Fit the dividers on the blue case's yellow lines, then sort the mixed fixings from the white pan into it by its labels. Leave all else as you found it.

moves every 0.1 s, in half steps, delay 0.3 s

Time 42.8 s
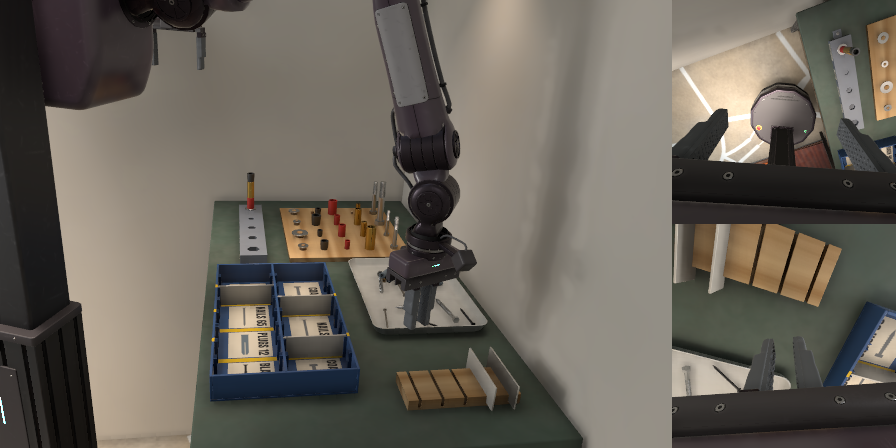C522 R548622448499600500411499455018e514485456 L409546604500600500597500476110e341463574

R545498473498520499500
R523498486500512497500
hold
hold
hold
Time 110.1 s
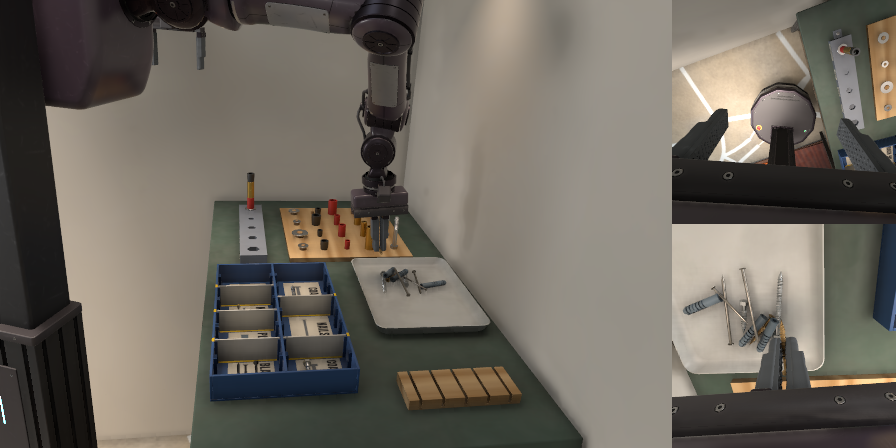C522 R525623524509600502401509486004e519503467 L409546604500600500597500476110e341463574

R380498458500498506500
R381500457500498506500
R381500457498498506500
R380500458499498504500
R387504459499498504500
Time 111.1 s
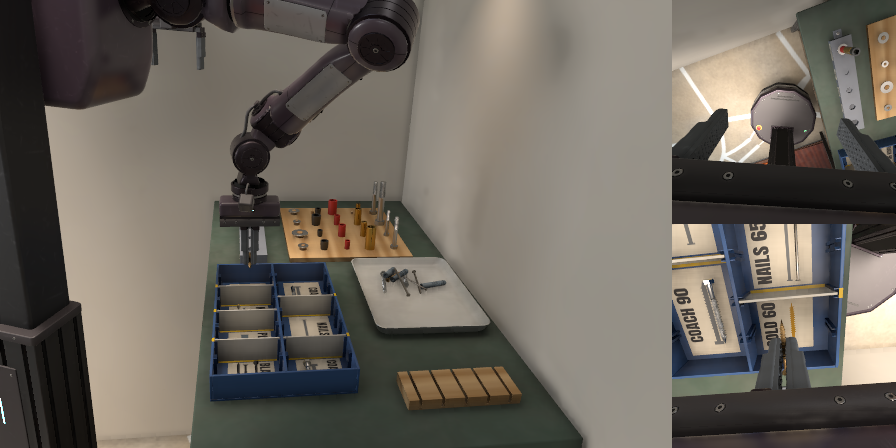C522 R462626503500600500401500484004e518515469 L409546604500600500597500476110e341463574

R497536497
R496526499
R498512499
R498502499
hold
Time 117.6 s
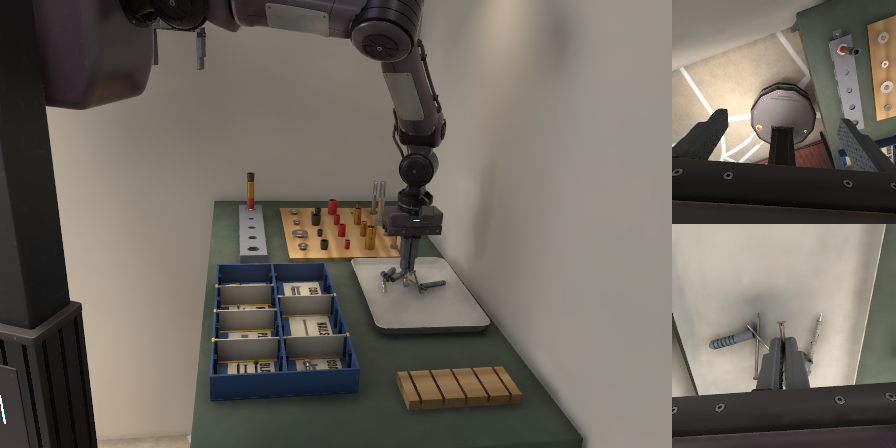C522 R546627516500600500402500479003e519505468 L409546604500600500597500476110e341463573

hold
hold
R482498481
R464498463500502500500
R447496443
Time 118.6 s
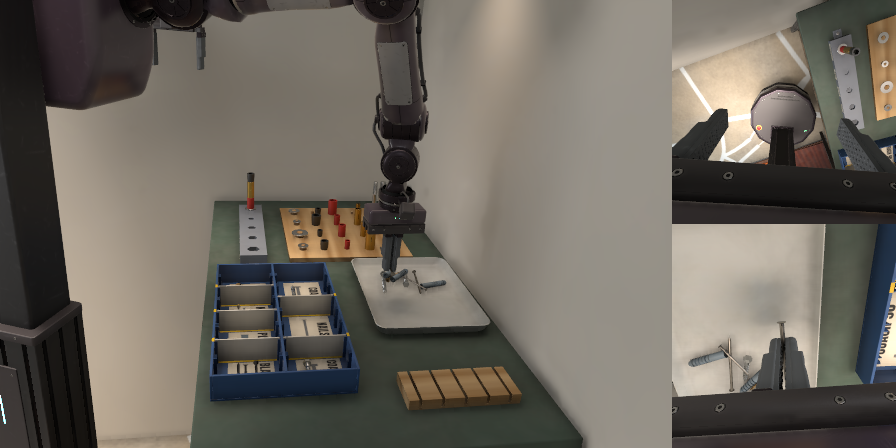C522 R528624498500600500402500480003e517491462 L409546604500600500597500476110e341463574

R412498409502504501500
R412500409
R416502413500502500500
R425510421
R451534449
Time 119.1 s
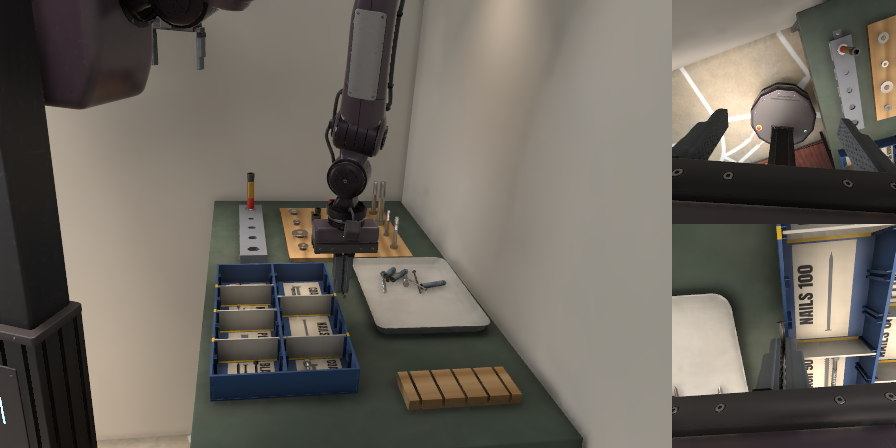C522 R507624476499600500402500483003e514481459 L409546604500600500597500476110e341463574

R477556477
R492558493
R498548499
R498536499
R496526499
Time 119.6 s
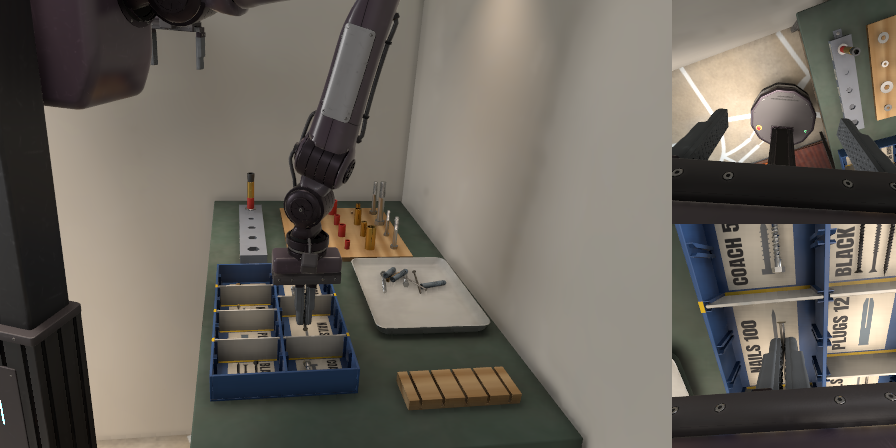C522 R496635464499600500401499483003e517492461 L409546604500600500597500476110e341463574

R496512499
hold
hold
hold
R498500499500500500510
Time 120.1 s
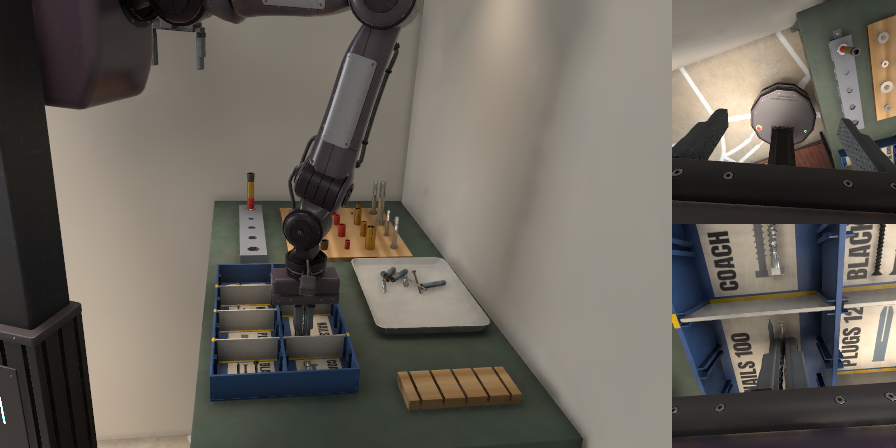C522 R495641464500600500401500483003e518498462 L409546604500600500597500476110e341463574

hold
hold
hold
hold
R498498499
R498486499
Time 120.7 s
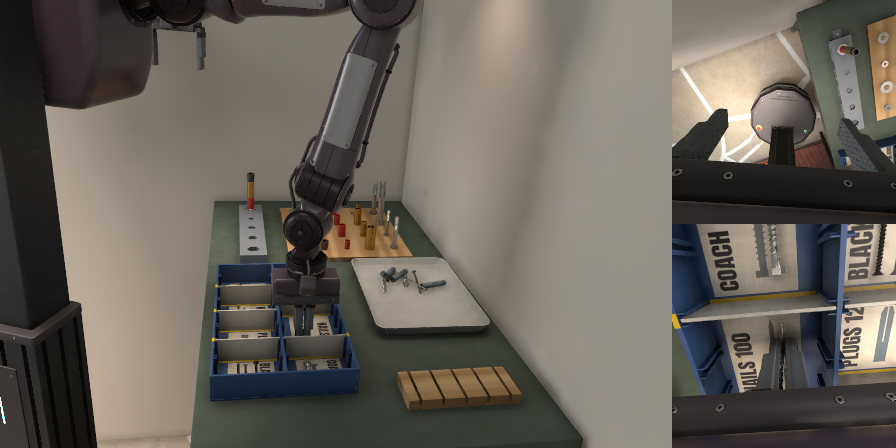C522 R495641464499600500401499483007e518499462 L409546604500600500597500476110e341463574

R498462499
R500440500500502500508
R506422505500506500500
R529430525500518500500
R563462555500536500500
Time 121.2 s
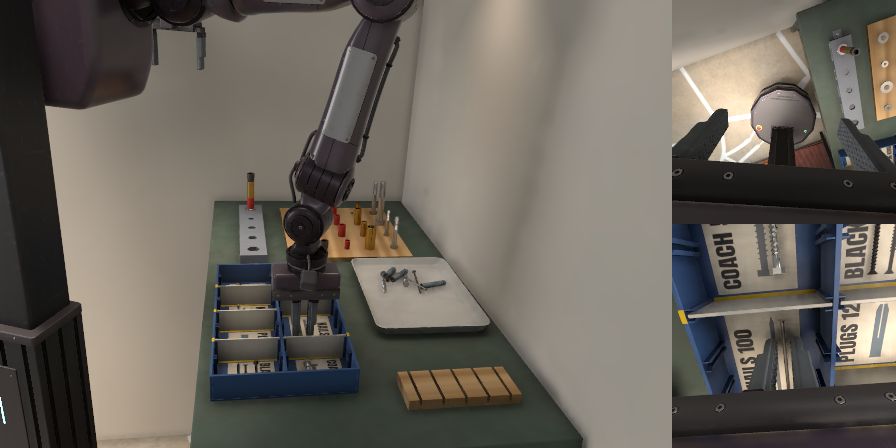C522 R496635464499600500401499484020e517491461 L409546604500600500597500476110e341463574

R587488576500550500500
R598498583500554500500
R598500586500556500500
R596498584500556500500
R595498583500556500500
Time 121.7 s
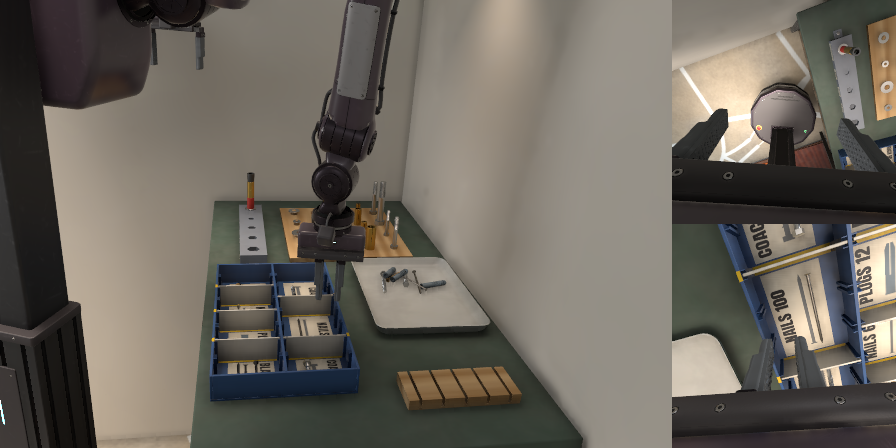C522 R511624478500600500401500514021e515481459 L409546604500600500597500476110e341463574

R595498583498556499500
R595498583500554497500
R596498584501554498500
R590498579500552500500
R581500571498548499500
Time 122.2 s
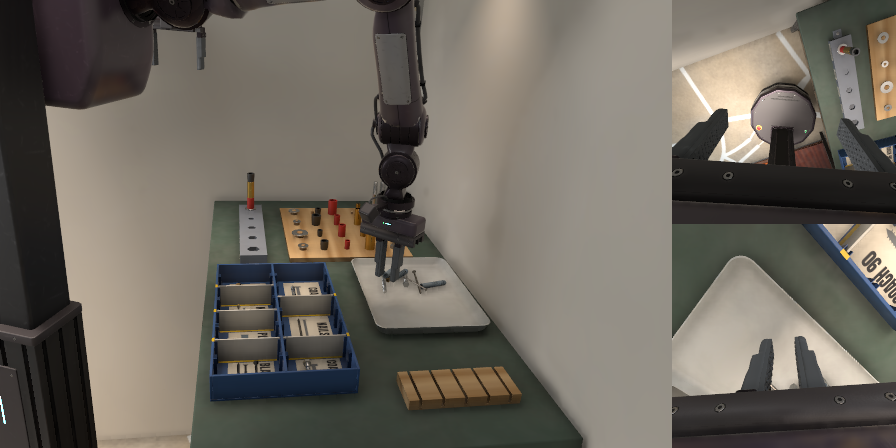C522 R539624501499600500422500563021e518495463 L409546604500600500597500476110e341463574

R566498555500538497500
R546496538500528497500
R527496521498516499500
R508498507500506500500
hold
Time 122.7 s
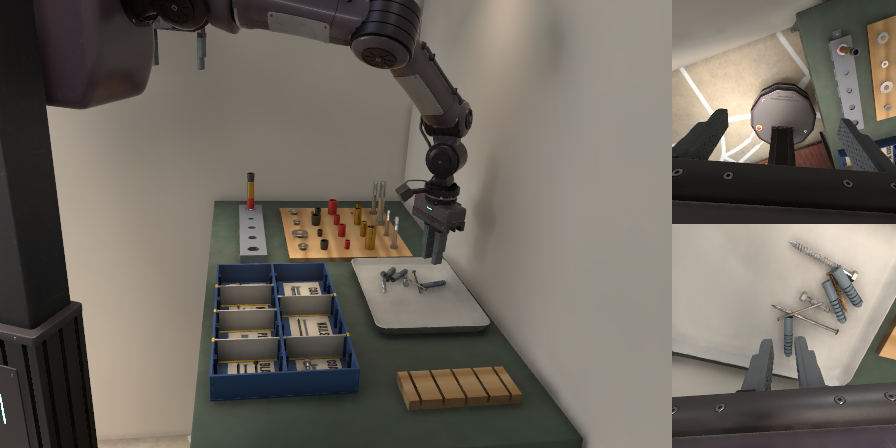C522 R561624521499600500456500590021e519514476 L409546604500600500597500476110e341463574

hold
hold
R495516496
R493534496
R488548495500498500500e495526524
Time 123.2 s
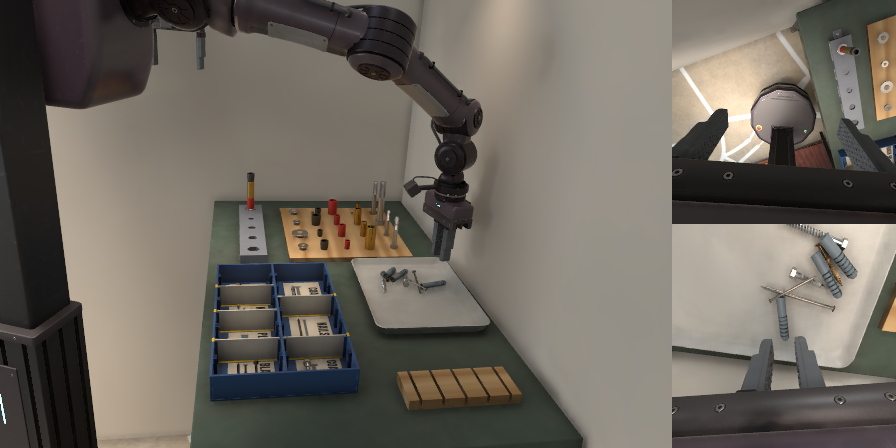C522 R564624523499600500461500592021e519516478 L409546604500600500597500476110e341463574

R490554494
R493546496501498498500
R495534496
R497522497
R496514499
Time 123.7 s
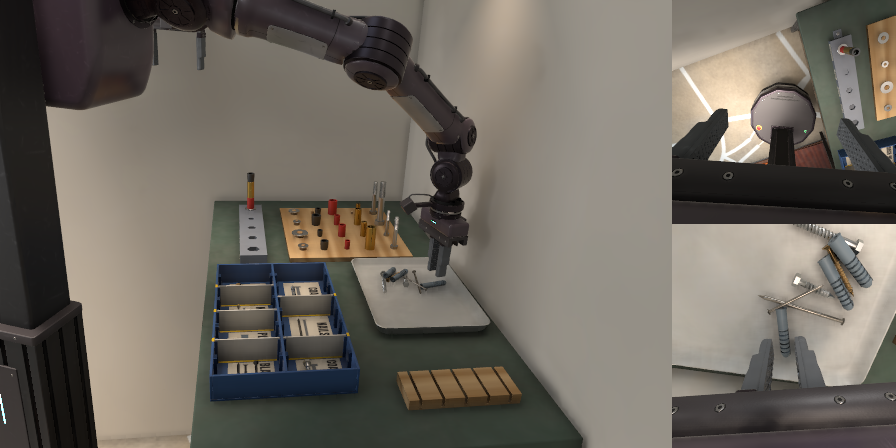C522 R562636522499600500460500592021e517522482 L409546604500600500597500476110e341463573

R494506498
hold
hold
R497496497500500500479
hold
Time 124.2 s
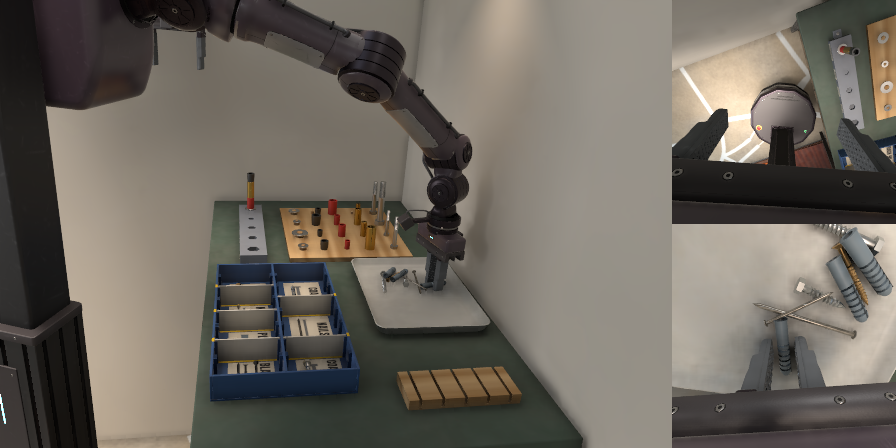C522 R562641522499600500460500591021e516525484 L409546604500600500597500476110e341463573

hold
hold
hold
hold
hold
hold
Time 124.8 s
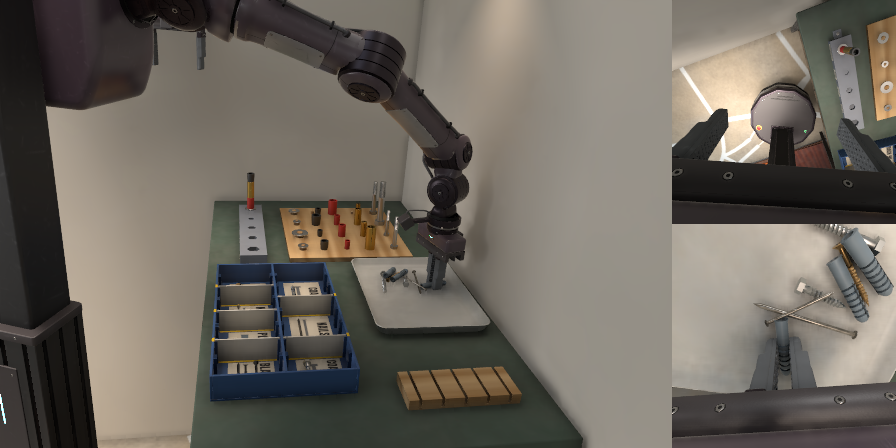C522 R562641522499600500460500591010e516525484 L409546604500600500597500476110e341463573

hold
hold
hold
hold
R496484499
R496472499
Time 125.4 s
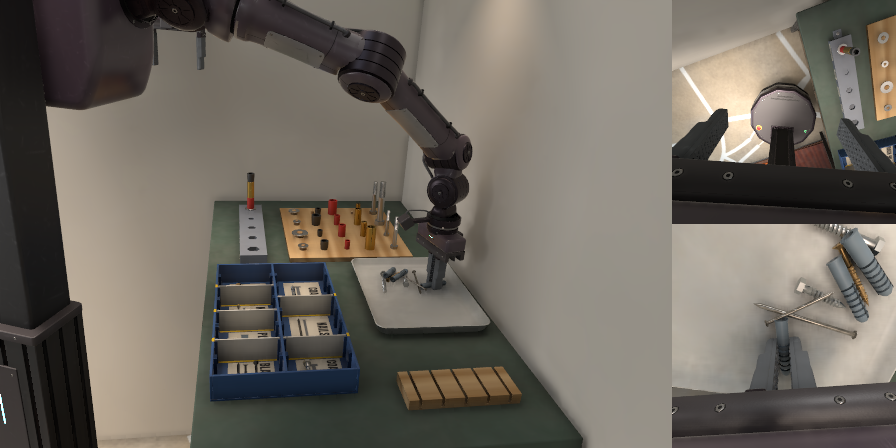C522 R562641522499600500460500591010e516525484 L409546604500600500597500476110e341463573

R497466497
R495462496
R497454497
R497446497
R497450497
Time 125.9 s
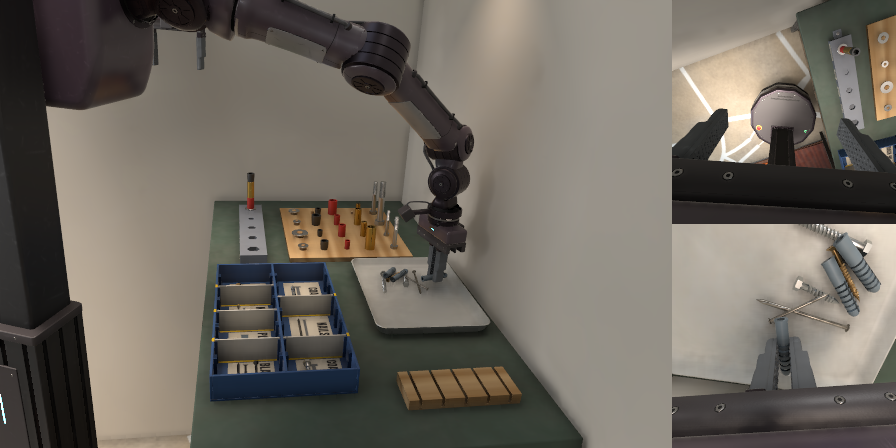C522 R562635522499600500459500591010e518520480 L409546604500600500597500476110e341463573

R497462497
R496480499
R496492499
hold
hold
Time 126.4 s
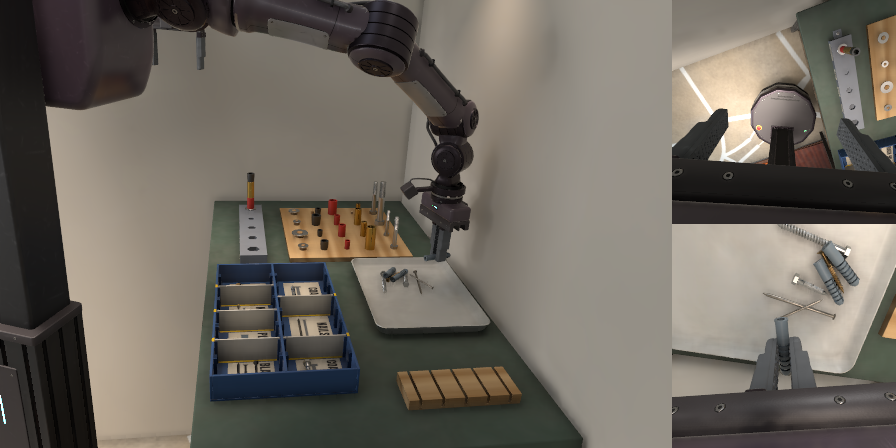C522 R562624522499600500460500591010e519514476 L409546604500600500597500476110e341463573

R479498484500492500500
R457498470501484498500
R435498456501476498500
R416496445500470500500
R402496436500464500500
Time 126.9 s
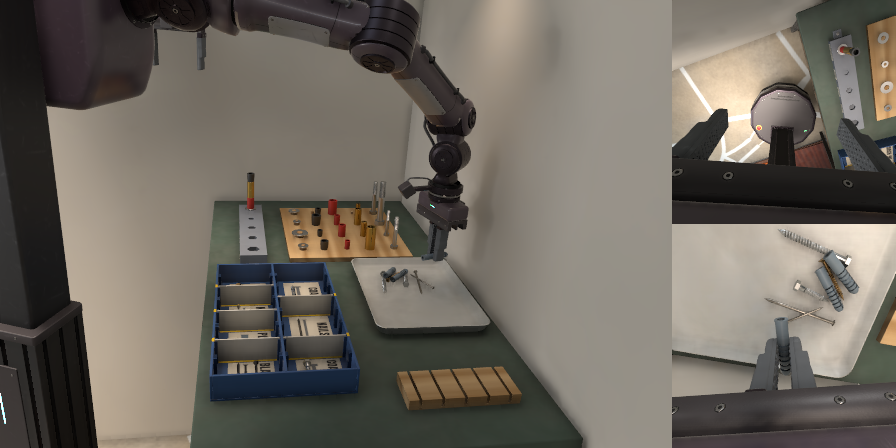C522 R558624519500600500454500589010e519510472 L409546604500600500597500476110e341463574

R396498430500460500500
R393500431502458501500
R393500431500458503500
R392498429499458502500
R392498429500460500500
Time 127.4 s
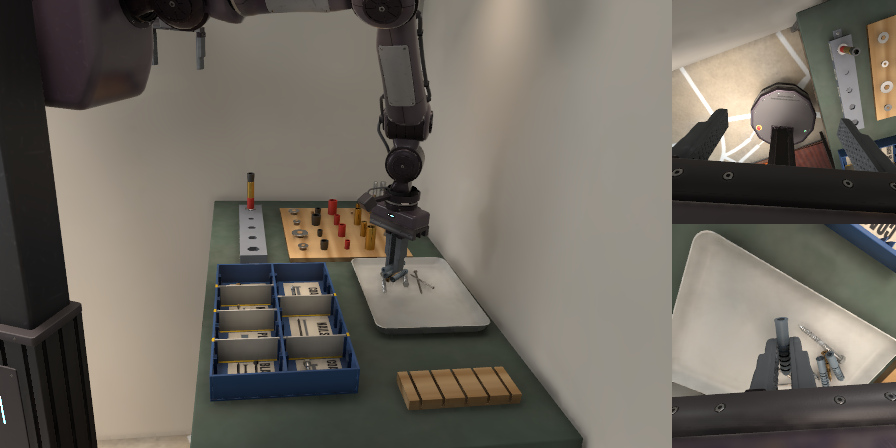C522 R532624502500600500426500568010e517492461 L409546604500600500597500476110e341463574

R392498429500460500500
R393498428502458501500e496486499
R395498429502458501500e497498497
R393500431500460500500
R393500431500460500500
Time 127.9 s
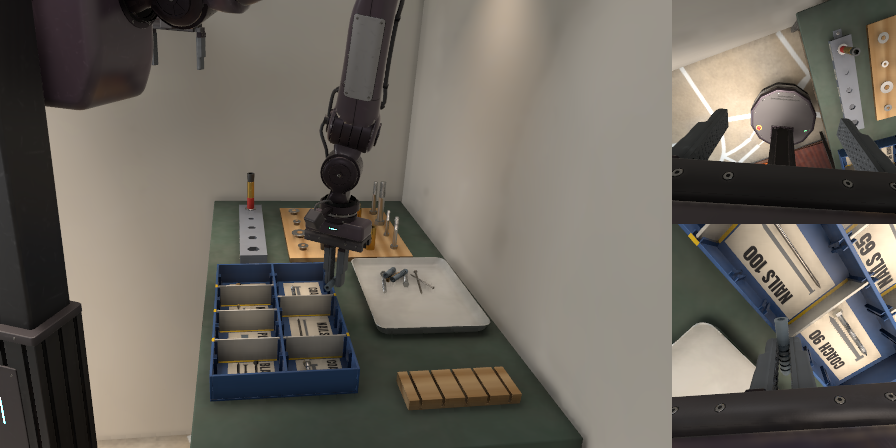C522 R503624483500600500406500533010e515483460 L409546604500600500597500476110e341463574

R396500430500458500500
R399502433500460500500
R407508440502464501500
R439532460502476501500
R473556482501490498500
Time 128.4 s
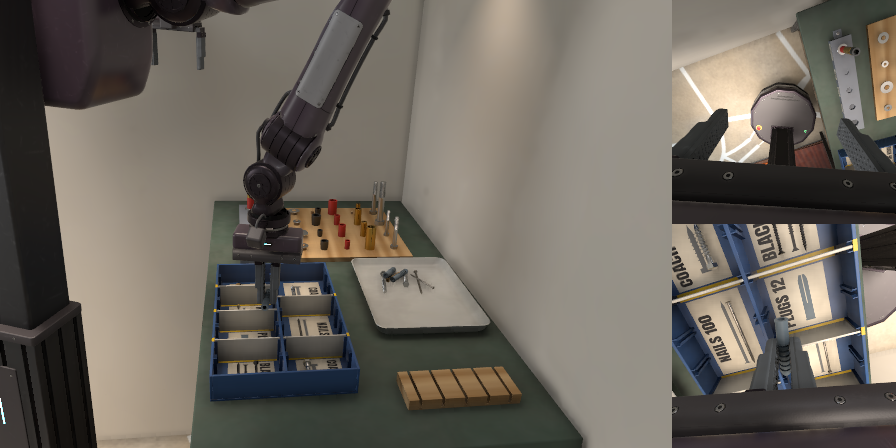C522 R474624464499600499400499495010e517491462 L409546604500600500597500476110e341463574

R491560495
R497550500500498500500
R499536502
R497526500
hold
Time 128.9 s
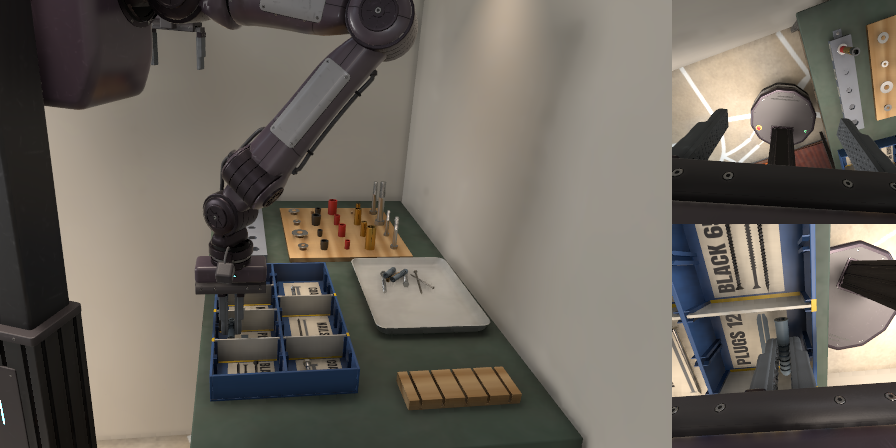C522 R466637458499600500401499484010e517510462 L409546604500600500597500476110e342463574

R498502499
hold
R498500499
R498500499500500500510
R497498497500500500505
hold
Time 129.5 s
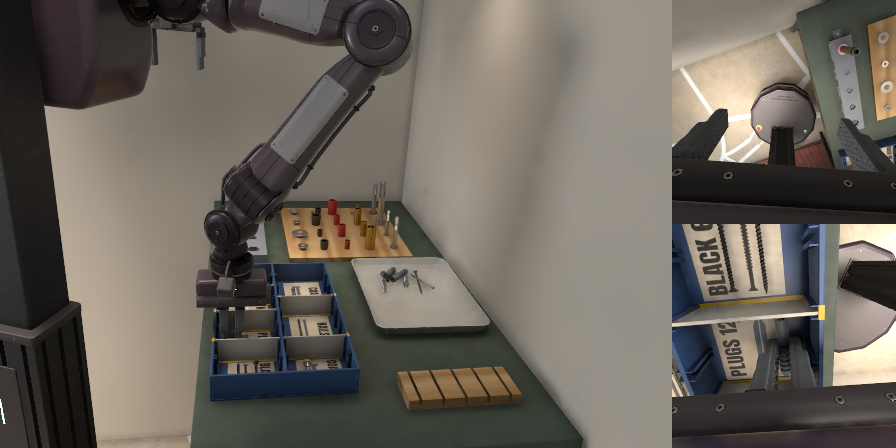C522 R466641459499600500401499483010e517513463 L409546604500600500597500476110e341463574

hold
R496496499
R497476500
R498454499
R500432500
R509424511501504498506
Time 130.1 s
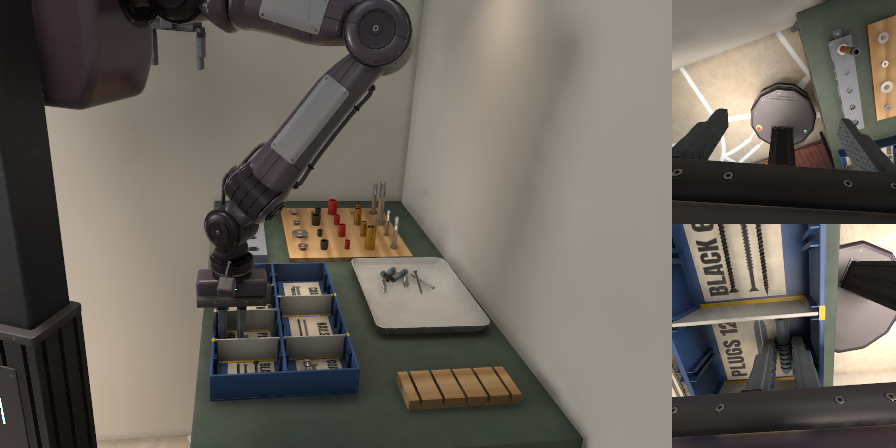C522 R466638459499600500401499483015e517511463 L409546604500600500597500476110e341463574

R538446539501512498500
R568474568500518500500
R586490584500520500500
R591498588500522500500
R589500586500522500500
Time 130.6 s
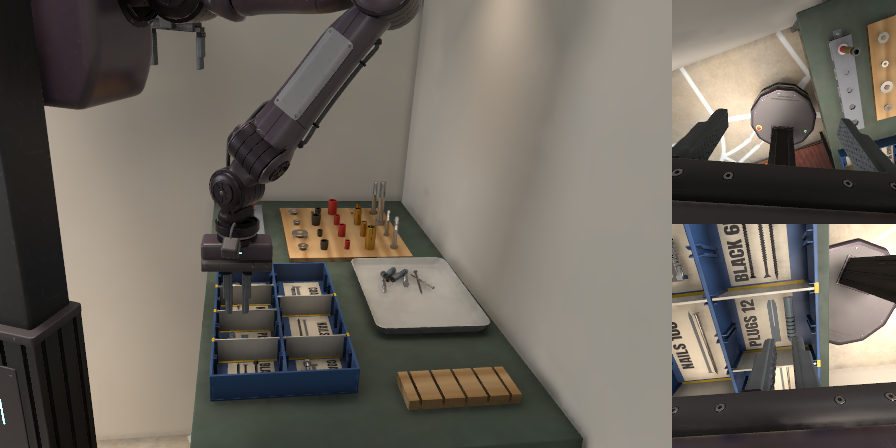C522 R472624465500600500401500489015e517490462 L408546604500600500597500476110e341463574

R589498583500522500500
R588498585500522500500
R587500586498522499500
R587500586498522499500
R587500586500522500500
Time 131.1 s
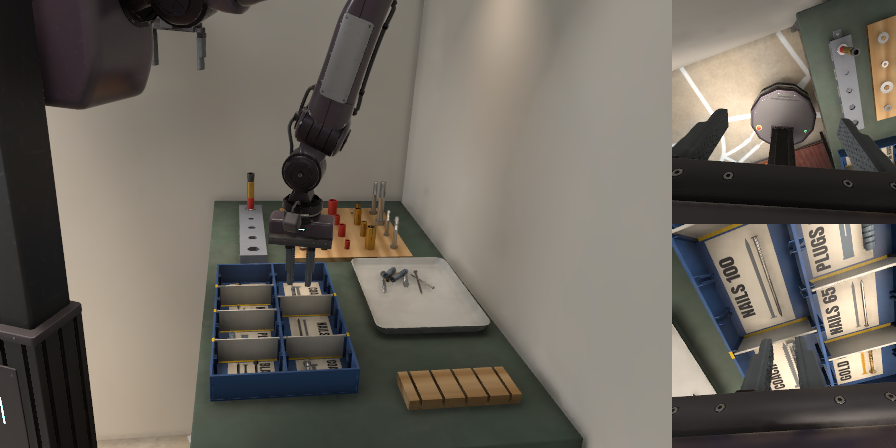C522 R497624489499600500401499510021e516486460 L409546604500600500597500476110e341463574

R588498585500522500500
R586498584500522500500
R579498577500520500500
R567498566500516497500
R547498549500512497500
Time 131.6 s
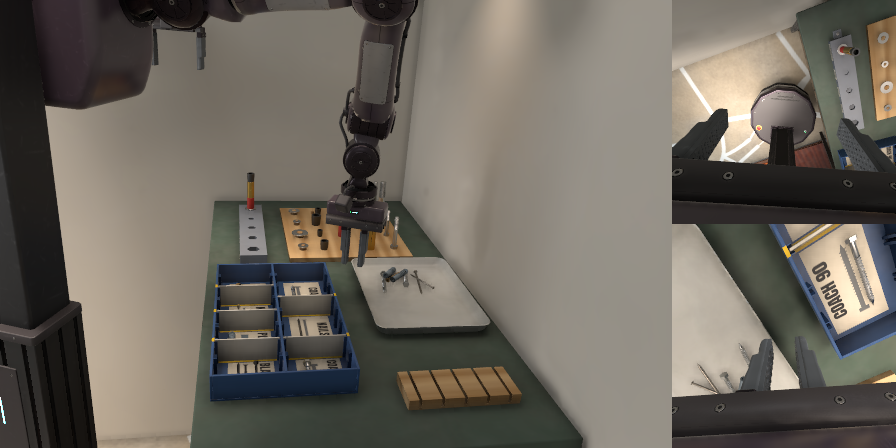C522 R523624514499600500405499531021e519499465 L409546604500600500597500476110e341463574

R530498532500508500500
R515498513500504500500
R503498503
hold
R497498497501500498500
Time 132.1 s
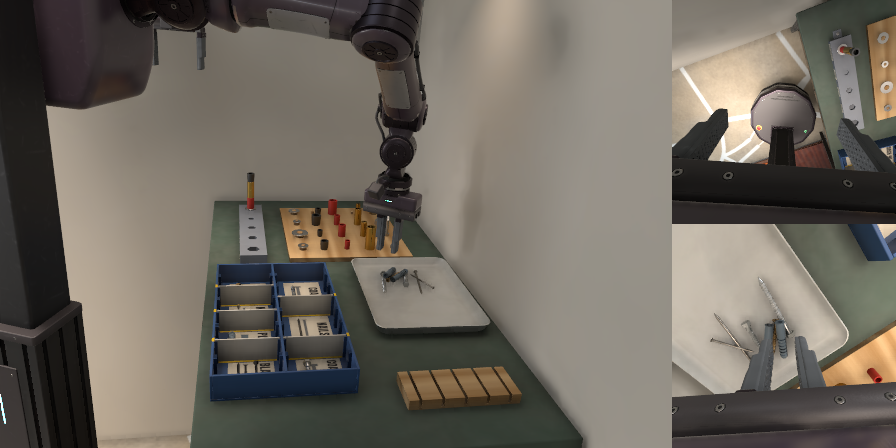C522 R537624528499600500410499543021e519509471 L409546604500600500597500476110e341463574

hold
hold
hold
hold
R498498499
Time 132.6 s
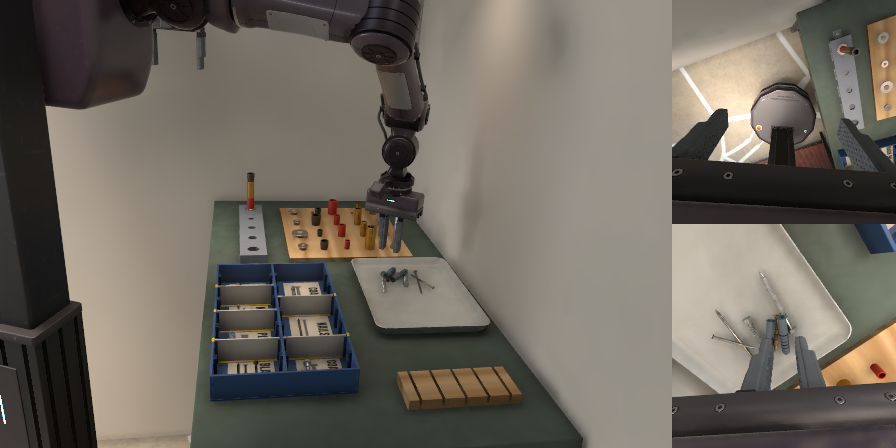C522 R537624528499600500410499543021e519509471 L409546604500600500597500476110e341463574

R500498500
hold
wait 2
R492522491500498500500
R490546484
R492554485500498500500
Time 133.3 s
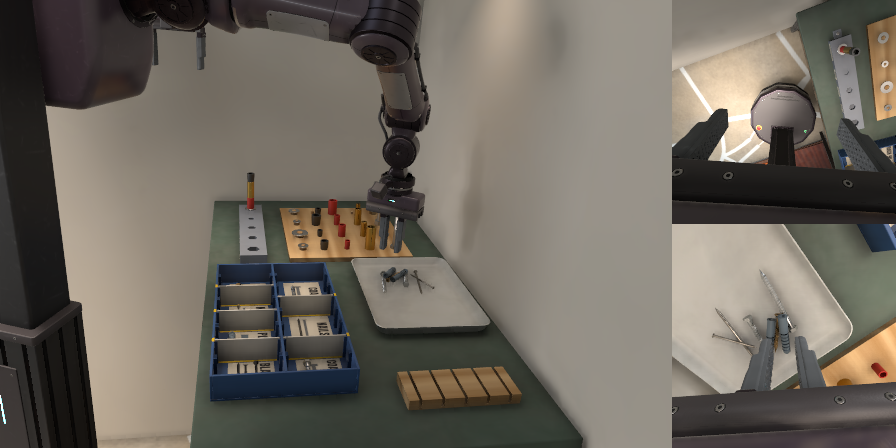C522 R538624529499600500410499543021e519509471 L409546604500600500597500476110e341463574

R496550489
R497538495e497524519
R497524497
R497508500
hold
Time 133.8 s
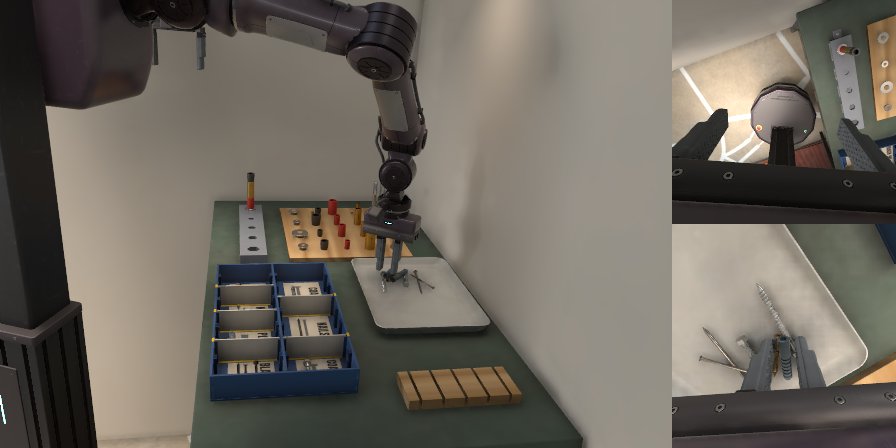C522 R537637526499600500409499542021e519516474 L409546604500600500597500476110e341463574

R497502497500500500479
hold
hold
hold
hold
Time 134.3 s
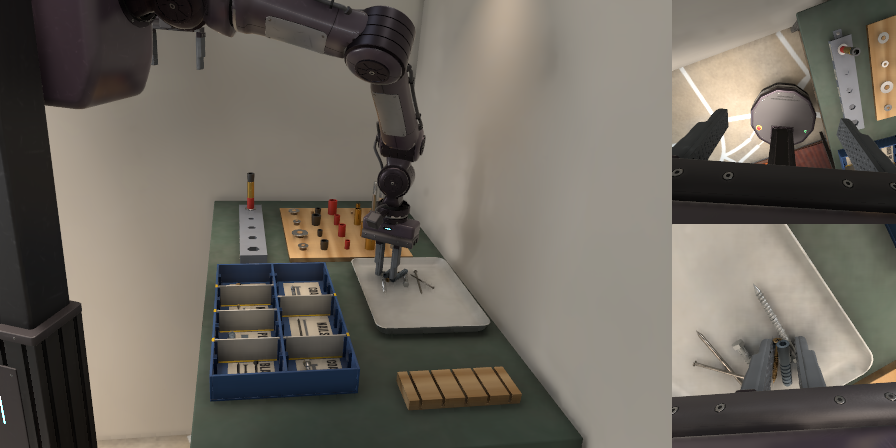C522 R537638526500600500409500542021e518517475 L409546604500600500597500476110e341463574

hold
hold
hold
R495486496
R495468496
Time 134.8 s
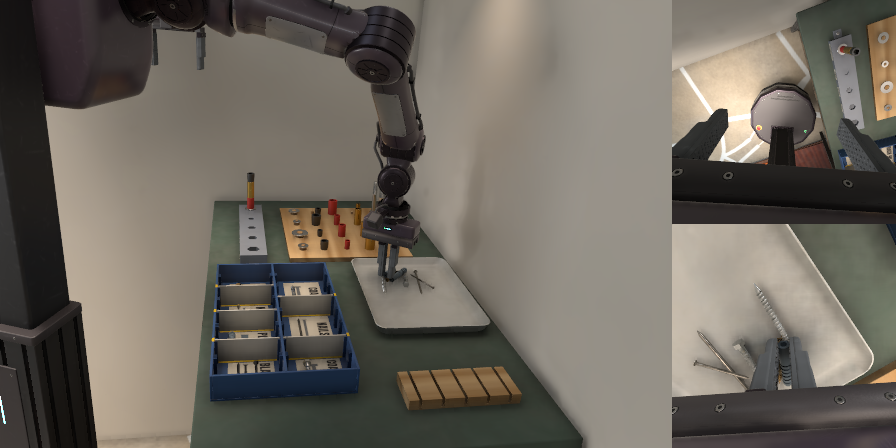C522 R537638526500600500409500542010e519517475 L409546604500600500597500476110e341463574

R498450499
R497444497
R497444497
R497450497
R498470499
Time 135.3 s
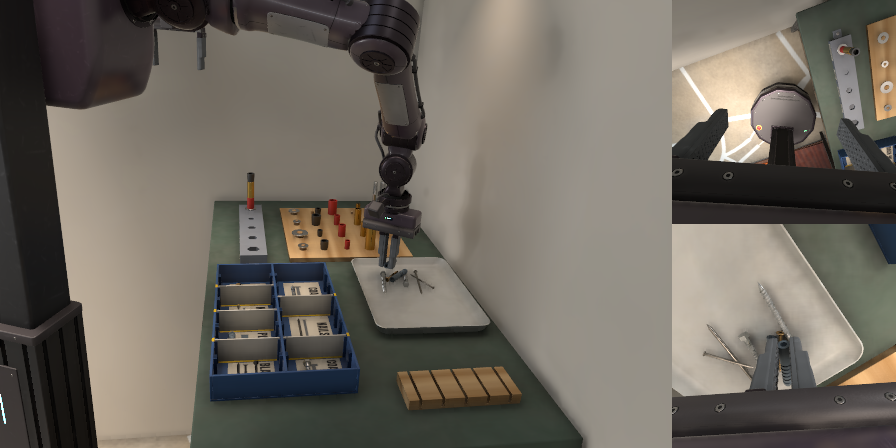C522 R537629526499600500409499542010e519511472 L409546604500600500597500476110e341463574

hold
hold
hold
R480496480501496498500
R462496459501490498500
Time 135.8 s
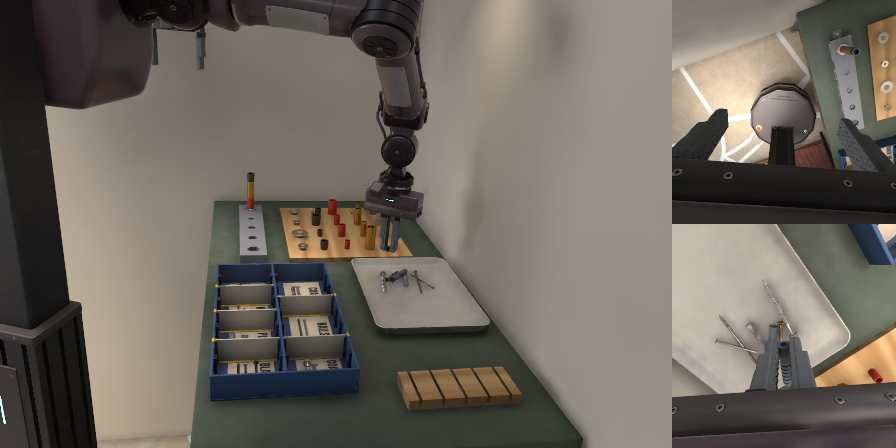C522 R537623526499600500409499542010e519507470 L409546604500600500597500476110e341463574

R442496436500484500500
R427496420500482500500
R417496406500478500500
R411496401500476500500
R410496403500476500500
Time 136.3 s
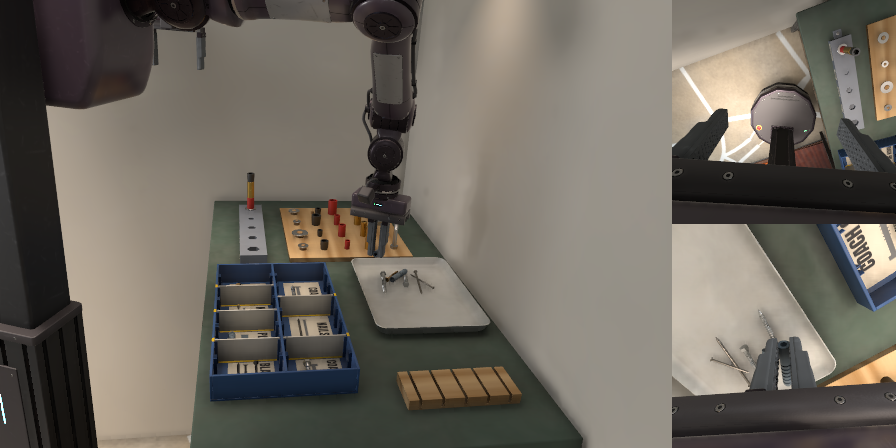C522 R525623513500600500405500532010e518497464 L409546604500600500597500476110e341463574

R408496401502476501500e486460482
R410496400502478501500
R410496400500478500500
R408496398499476502500
R410496400500476500500
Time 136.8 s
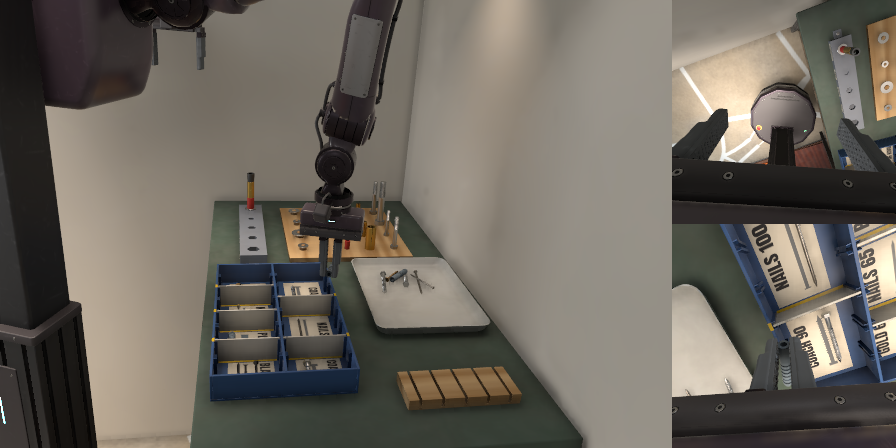C522 R501622486500600500400500510010e515483458 L409546604500600500597500476110e341463574

R411498404500476500500
R419502410500478500500
R443528437500486500500
R469554465501492498500
R485560487
